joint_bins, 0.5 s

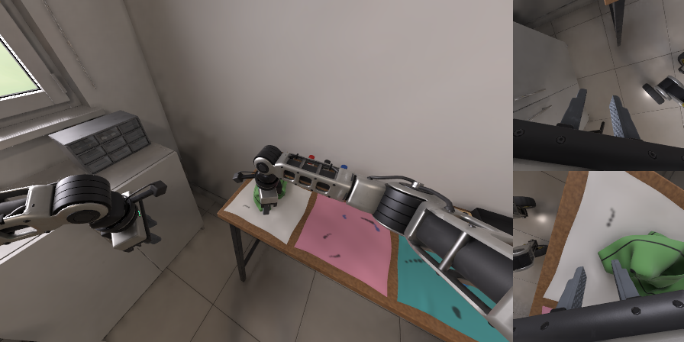R joints 62 13 -76 77 59 -88 -36, 481 -29 848, 6 1 -100, 99 12 6, 39. L joints 62 75 -80 135 59 -75 3, 348 267 917, 26 0 -97, -83 -51 -22, 36. Torso joints 449. Base. Head 0 42. Camera 124 0 1329, 74 0 -67, 0 -100 0

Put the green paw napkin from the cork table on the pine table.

124 126 119 119 127 141 126 90 128 128 128 128 128 128 128 83 128 128 128 128 128 128
